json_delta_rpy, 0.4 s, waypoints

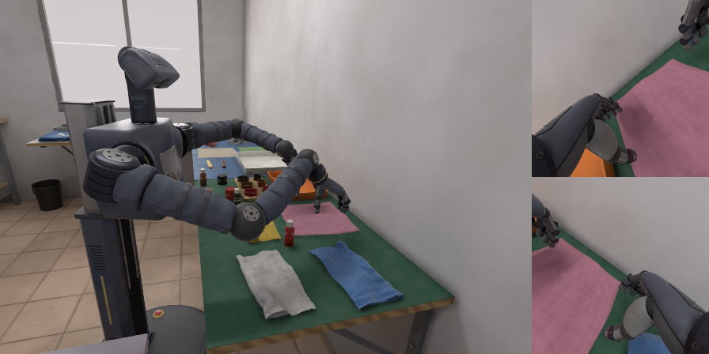R 642 95 97, 1 5 -100, 95 31 3, 75, tips 14 2 125, 21 92 125, 4 92 125, -13 92 122, -27 94 107. L 590 294 69, 3 -3 -100, -98 -20 -2, 75, tips 15 -1 125, 21 -92 125, 4 -92 125, -13 -92 122, -28 -93 108. Base. Camera 449 -821 522, -4 94 -33, 100 5 3

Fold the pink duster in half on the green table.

{"right": {"position": {"x": -3.5, "y": 19.1, "z": -65.4}, "rotation": {"roll": -0.2, "pitch": 0.7, "yaw": 0.1}, "thumb": {"thumb_x": 0.0, "thumb_y": -0.2, "thumb_z": 0.0}, "index": {"index_x": -0.1, "index_y": -0.4, "index_z": 0.0}, "middle": {"middle_x": 0.0, "middle_y": -0.3, "middle_z": 0.8}, "ring": {"ring_x": 0.8, "ring_y": -0.2, "ring_z": 0.0}, "little": {"little_x": -0.3, "little_y": -0.5, "little_z": 0.6}}, "left": {"position": {"x": 0.6, "y": 0.9, "z": -38.8}, "rotation": {"roll": -0.5, "pitch": 0.5, "yaw": 0.0}, "thumb": {"thumb_x": 0.0, "thumb_y": 0.1, "thumb_z": 0.0}, "index": {"index_x": 0.0, "index_y": 0.6, "index_z": 0.0}, "middle": {"middle_x": 0.0, "middle_y": 0.6, "middle_z": 0.0}, "ring": {"ring_x": 0.1, "ring_y": 0.6, "ring_z": 0.0}, "little": {"little_x": 0.2, "little_y": -0.8, "little_z": -0.6}}}
